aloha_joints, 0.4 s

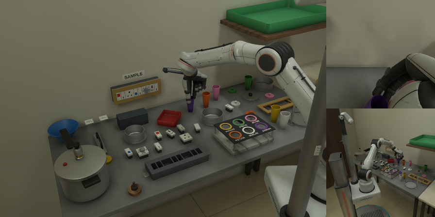R joints -45 42 70 -57 65 63, 660 456 83, 0 0 -100, 96 -27 0, 36, tips 21 37 176, 34 95 178, 9 93 177, -14 57 92, -30 56 83. Torso joints 424. Base. Camera -692 509 842, 85 6 -52, 4 -100 -6
[-0.789, 0.729, 1.221, -0.994, 1.129, 1.095, 0.26, 0.021, 0.037, 0.176, 0.034, 0.095, 0.178, 0.009, 0.093, 0.177, -0.014, 0.057, 0.092, -0.030, 0.056, 0.083, 0.424, 0.000, 0.000, 0.000]

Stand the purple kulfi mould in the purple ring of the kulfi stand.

[-0.786, 0.617, 1.274, -0.987, 1.182, 1.032, 0.15, 0.022, 0.042, 0.175, 0.033, 0.090, 0.178, 0.009, 0.089, 0.176, -0.014, 0.058, 0.085, -0.029, 0.057, 0.077, 0.424, 0.000, 0.000, 0.000]
